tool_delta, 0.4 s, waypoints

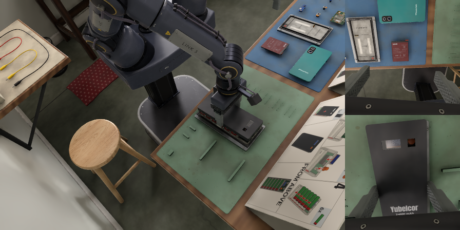R 43 692 411, -2 100 -7, -68 -6 -73, 79. L 259 508 695, 0 100 0, -77 0 -64, 110. Base. Camera 742, -17 84 52, 98 20 0

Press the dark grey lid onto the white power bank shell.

R503502512500500500489 L500500500 B500500500
